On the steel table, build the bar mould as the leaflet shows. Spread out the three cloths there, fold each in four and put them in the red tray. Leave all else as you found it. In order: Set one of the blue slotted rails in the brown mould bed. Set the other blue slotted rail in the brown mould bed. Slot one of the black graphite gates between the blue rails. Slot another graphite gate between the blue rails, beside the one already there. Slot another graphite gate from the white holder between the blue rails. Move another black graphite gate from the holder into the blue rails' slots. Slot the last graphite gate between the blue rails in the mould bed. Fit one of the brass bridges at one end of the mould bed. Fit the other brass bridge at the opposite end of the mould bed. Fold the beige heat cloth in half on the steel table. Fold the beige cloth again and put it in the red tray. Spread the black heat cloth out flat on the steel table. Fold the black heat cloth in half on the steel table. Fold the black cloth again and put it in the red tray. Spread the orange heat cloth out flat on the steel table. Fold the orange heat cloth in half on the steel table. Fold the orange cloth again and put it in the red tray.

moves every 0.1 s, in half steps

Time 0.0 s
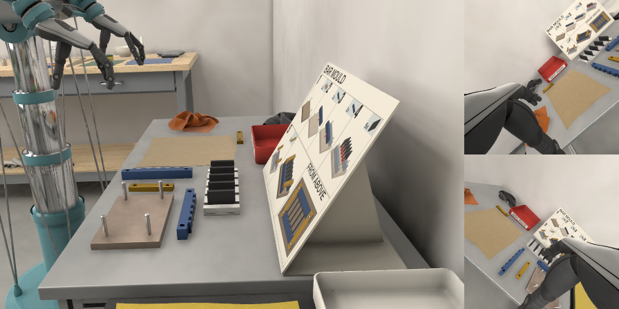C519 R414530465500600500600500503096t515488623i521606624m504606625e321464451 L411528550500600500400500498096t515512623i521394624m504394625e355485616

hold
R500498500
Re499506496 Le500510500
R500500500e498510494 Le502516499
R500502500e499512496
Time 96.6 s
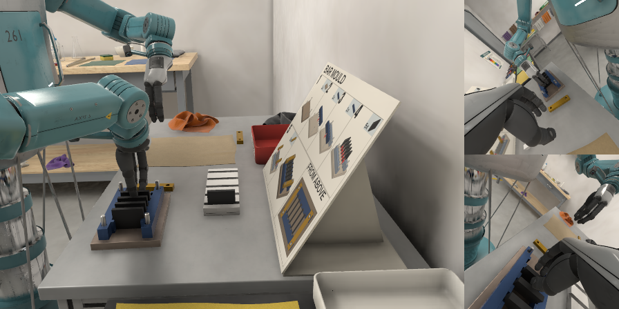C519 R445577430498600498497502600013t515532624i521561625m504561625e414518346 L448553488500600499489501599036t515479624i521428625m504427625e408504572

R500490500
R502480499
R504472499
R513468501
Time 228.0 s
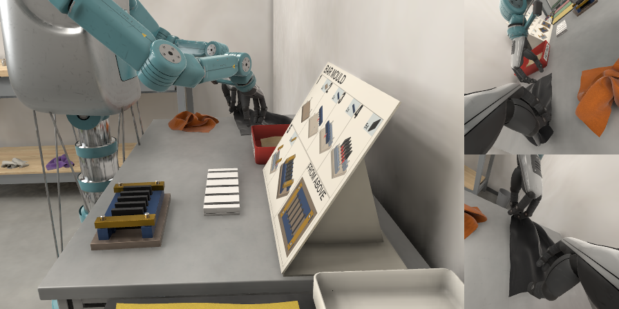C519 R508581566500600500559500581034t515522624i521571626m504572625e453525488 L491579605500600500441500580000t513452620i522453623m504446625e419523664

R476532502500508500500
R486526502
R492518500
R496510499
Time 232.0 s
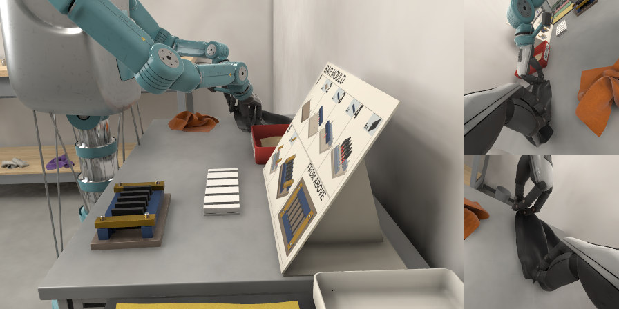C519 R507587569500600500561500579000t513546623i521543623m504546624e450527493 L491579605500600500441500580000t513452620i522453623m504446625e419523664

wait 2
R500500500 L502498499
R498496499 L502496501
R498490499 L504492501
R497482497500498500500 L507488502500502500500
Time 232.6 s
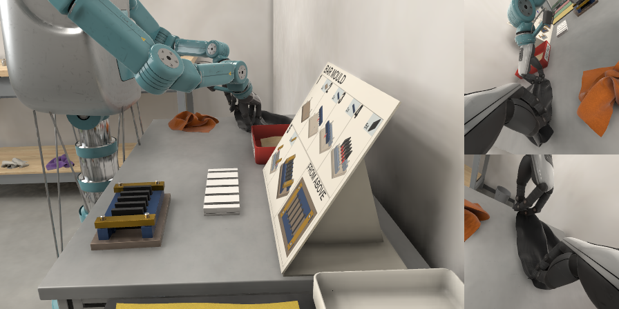C519 R506586569500600500561500579000t513546623i521543623m504547624e450527492 L492578606500600500441500580000t513452620i522453623m504446625e419522664

R495470497 L509480502
R495460495498496501500 L509472502
R494450493 L510464499500502500500
R492442494500496500500 L512458499501504502500
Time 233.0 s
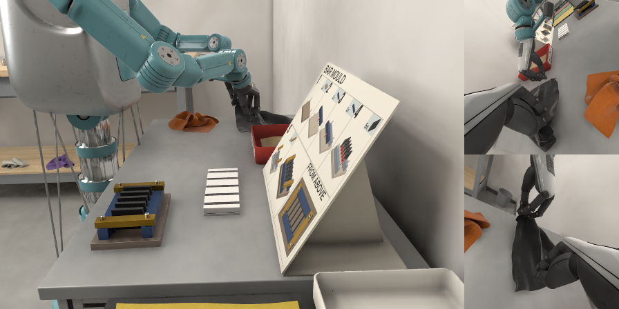C519 R505578568500600500559500581000t513546623i521543623m504547624e452526489 L494573606500600500442500581000t513452620i522453623m504446625e421521664

R492438494500496500500t504509497i499495498m500499499 L513452501
R492438494500496500500i499498499 L513450501500502500500
R492438494500496500500t503507497i499499499m500500499 L512448499500504500500
R492438494500496500500t502500499i500502500m500501500 L512450499500504500500
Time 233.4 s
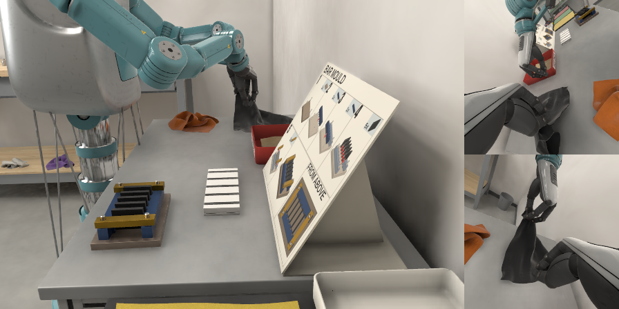C519 R503564567501600500556500583000t513546623i521547624m504549625e454523484 L497561606500600500444500583000t513452620i522453623m504446625e425517665

R492444494501496502500t502504497i500499499m500499499 L512454499
R492452494501496502500t501500499i501501500m499501500 L510460499500502500500
R495464495t501498500i501502501m499501501 L508472500
R498476499m499502501 L504482499500502500500
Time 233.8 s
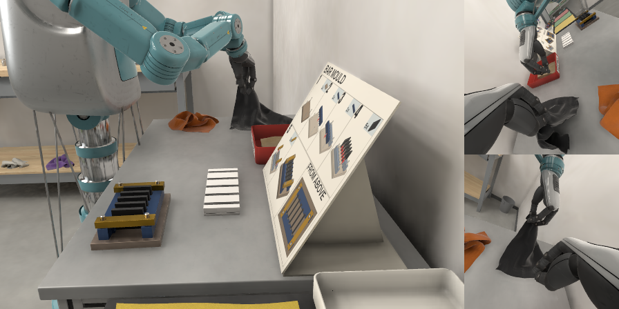C519 R502555566500600500555500584000t513545622i522548624m503550625e456520482 L499554606500600500445500584000t513452620i522453623m504446625e428515665

Rt500498500i501502501 L502492499
hold
R498500501
hold
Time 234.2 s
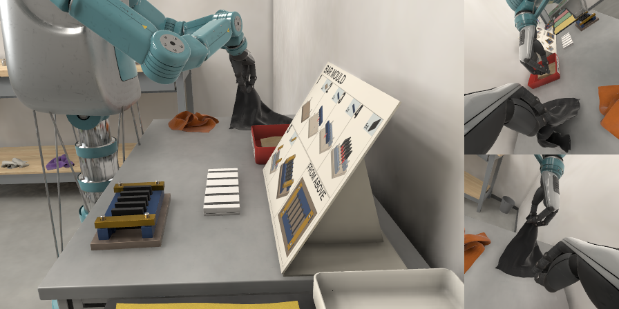C519 R502553566500600500555500584000t513543622i523550625m503551626e457519482 L499553605500600500445500584000t513452620i522453623m504446625e429515665

Rm500499500
Rt501500501i499500500
Rm501499500
Rt501499501i500502501m500499499
Rt501490502i502513503m501493492
Rt498471504i498534503m502487475
Rt498459502i495545499m503491461
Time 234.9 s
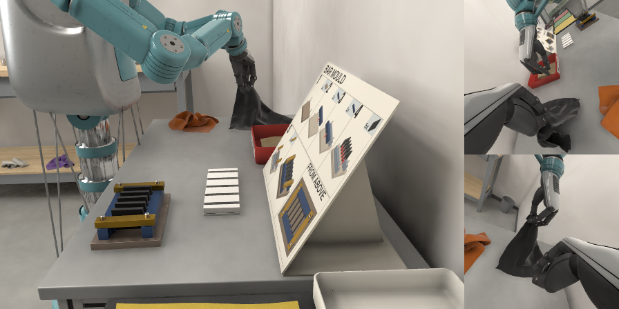C519 R502554566500600500555500584005t513533625i524563629m505543616e457519482 L499553605500600500445500584000t513452620i522453623m504446625e429515665

Rt501459499i493542496m501501460
Rt502472497i495523496m500505475
Rt503486498i497513496
Rt501491498i498506498m500501497
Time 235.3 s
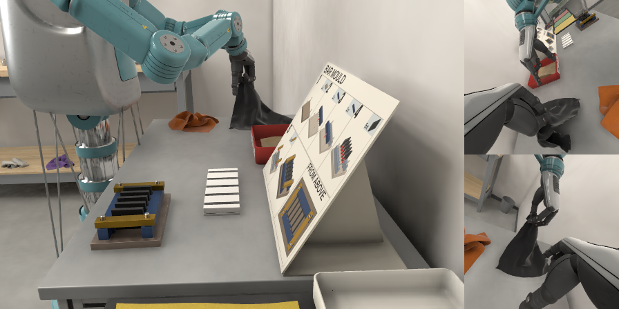C519 R502554566500600500555500584065t514492624i517602625m506543576e457519482 L499553605500600500445500584000t513452620i522453623m504446625e429515665

hold
Rt500497499
Rt500504501i499496501 L501500502
R501502502500504500500t501510502i500490502 L501502504
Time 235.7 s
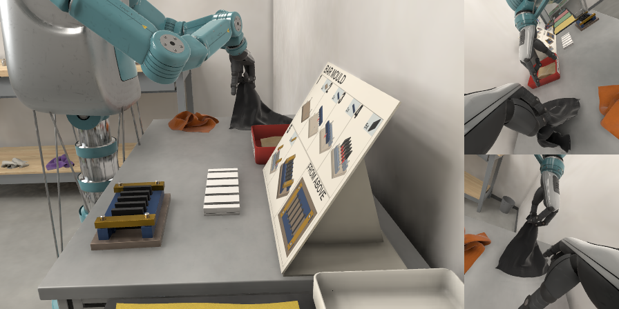C519 R502554566500600500555500584071t514488623i516605624m506544575e457519482 L499553606500600500445500584000t513452620i522453623m504446625e429515665

R499506504500510500500t501515501i500489501 L500506506500502500500
R498510509500518500500t501513500i500487500 L501512510500504500500
R497512511500524500500t500510500i500489500 L500514515500506500500
R495516514499530498500t500511500i500488500 L500518516500506500500
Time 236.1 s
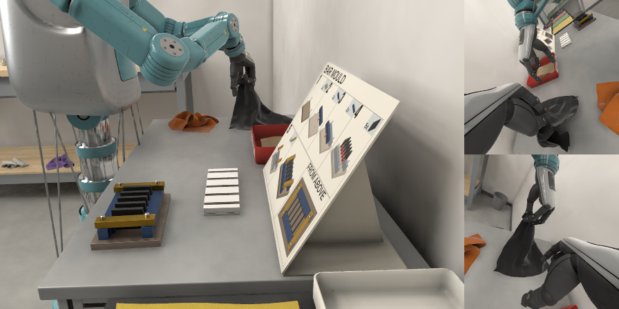C519 R502555567500600500564500577046t516504624i515589625m506544575e455521484 L499555608500600500448500585000t513452620i522453623m504446625e428515666

R495518514499532498500t500504500i500497500 L501518518499506498500
R496516516500532500500t500512500i500490500m501500498 L501520518500506500500
R496518516500534500500t500502500i500497500m501500500e491512527 L501520518500506500500
R495518514500534500500t500503500i500495500 L500520516500506500500
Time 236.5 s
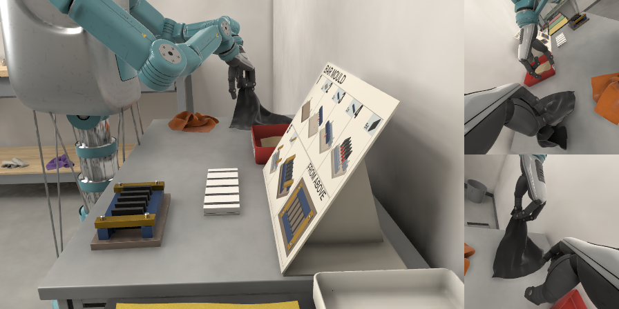C519 R501559570500600500581500559032t515514625i516579626m506544574e453525490 L499559611500600500451500587000t513452620i522453623m504446625e427515666

R497518513500532500500i500498500 L501520518500506500500
R497520513500532500500t501512498i501487498m500500498 L500522516500506500500
R497520513499534498500t500502500i500499500m499500500 L500522515500506500500
R497520513498534499500 L499524513500506500500
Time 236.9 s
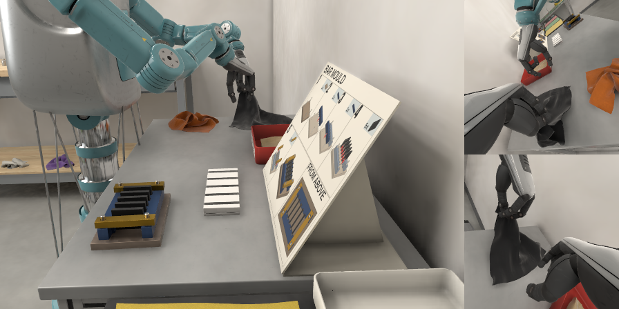C519 R500563573500600500593500538022t516520624i516571625m506544573e450528497 L499564615500600500455500589000t513452620i522453623m504445625e426515666

R497520513500532500500i499506501m500500501 L499524511500506500500
R499522513500532500500e498496532 L499524511500506500500
R499522513500534500500e508486529 L501524512500506500500
R499520513500532500500e508484531 L501524512500506500500
